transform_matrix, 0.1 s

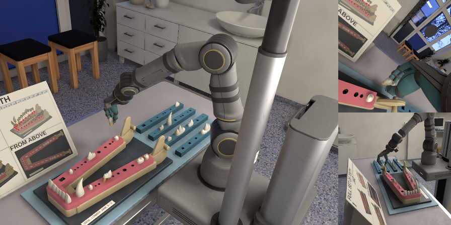R 486 86 963, 0 -1 -100, 98 -22 0, 15, tips 13 24 104, 20 50 105, 6 51 105. Base. Camera -247 708 1608, 51 -67 -54, -77 -64 7
matrix: 0.219 0.976 0.001 0.486 0.976 -0.219 -0.009 0.086 -0.009 0.003 -1.000 0.963; gripper: 0.015; thumb: 0.013 0.024 0.104; index: 0.020 0.050 0.105; middle: 0.006 0.051 0.105
base: 0.000 0.000 0.000

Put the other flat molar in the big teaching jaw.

matrix: -0.075 0.997 -0.002 0.458 0.997 0.075 -0.003 0.118 -0.003 -0.002 -1.000 0.936; gripper: 0.000; thumb: 0.014 0.030 0.103; index: 0.019 0.046 0.103; middle: 0.005 0.049 0.104
